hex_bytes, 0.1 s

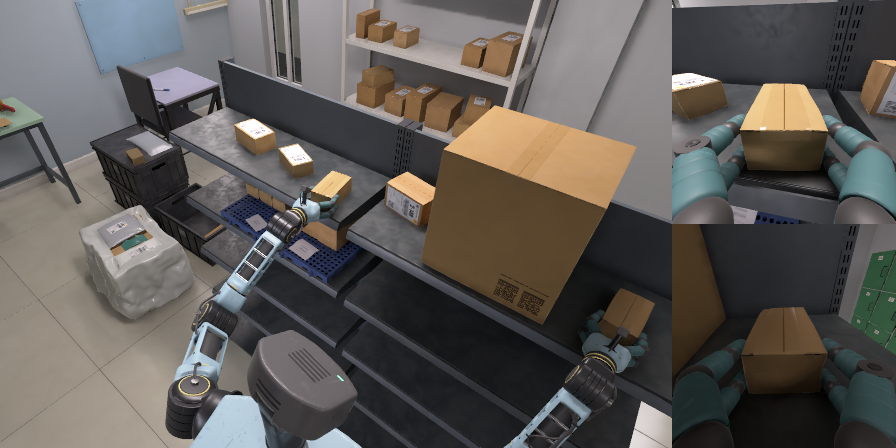R 652 804 563, 69 18 70, 71 0 -70, 72, tips 19 -44 131, 19 44 131, -19 44 131, -19 -44 131. L -32 805 1057, 49 17 85, 87 0 -50, 72, tips 19 44 131, 19 -44 131, -19 -44 131, -19 44 131. Base. Camera 1161, 1 65 76, 100 -1 0

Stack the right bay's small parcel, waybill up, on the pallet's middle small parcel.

89581179E81C7FF7FB7E080080080080080080080080080080080080088981B7A37C87FD80C7E0800800800800800800800800800800800800800800800
